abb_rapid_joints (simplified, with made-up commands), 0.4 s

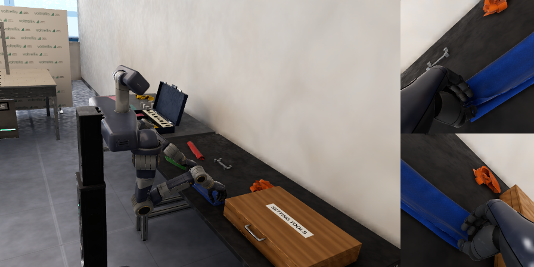R joints -69 19 72 109 -4 -71 -20, 494 -127 881, 14 2 -99, 97 19 14, 16, tips 15 31 124, 21 62 125, 4 62 125, -13 62 121, -27 64 110. L joints 44 68 -111 112 15 -76 89, 472 126 880, 14 1 -99, -99 -8 -14, 15, tips 15 -32 124, 21 -62 125, 4 -62 126, -13 -63 122, -27 -65 110. Torso joints 597. Base. Camera -288 -1385 1799, 43 83 -35, 90 -43 8
T_ROB_R: MoveAbsJ [-69.4,19.0,71.8,109.1,-4.4,-71.4,-20.0], v10, fine, tool0;
T_ROB_R: g_MoveTo 15.7;
T_ROB_R: Set_thumb [15.1,31.4,124.2];
T_ROB_R: Set_index [20.9,62.2,125.0];
T_ROB_R: Set_middle [4.2,61.8,125.2];
T_ROB_R: Set_ring [-13.0,62.2,121.4];
T_ROB_R: Set_little [-27.2,63.9,109.6];
T_ROB_L: MoveAbsJ [44.2,67.5,-111.0,112.5,15.2,-76.5,89.2], v10, fine, tool0;
T_ROB_L: g_MoveTo 15.3;
T_ROB_L: Set_thumb [15.2,-31.5,124.2];
T_ROB_L: Set_index [20.9,-61.9,125.3];
T_ROB_L: Set_middle [4.0,-61.7,125.5];
T_ROB_L: Set_ring [-12.9,-62.7,121.9];
T_ROB_L: Set_little [-27.1,-64.7,109.6];
Set_torso [597.1];
Set_base [0.0,0.0,0.0];

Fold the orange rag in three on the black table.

T_ROB_R: MoveAbsJ [-58.4,31.3,64.3,103.3,-16.7,-85.9,-24.7], v150, fine, tool0;
T_ROB_R: g_MoveTo 15.8;
T_ROB_R: Set_thumb [15.1,31.5,124.2];
T_ROB_R: Set_middle [4.6,61.7,125.1];
T_ROB_R: Set_little [-27.2,64.0,109.7];
T_ROB_L: MoveAbsJ [42.4,70.7,-103.8,108.1,35.9,-75.9,80.2], v80, fine, tool0;
T_ROB_L: g_MoveTo 15.2;
T_ROB_L: Set_thumb [15.0,-30.7,124.7];
T_ROB_L: Set_index [21.2,-62.3,125.2];
T_ROB_L: Set_little [-27.0,-64.8,109.6];
Set_base [0.1,0.1,0.0];
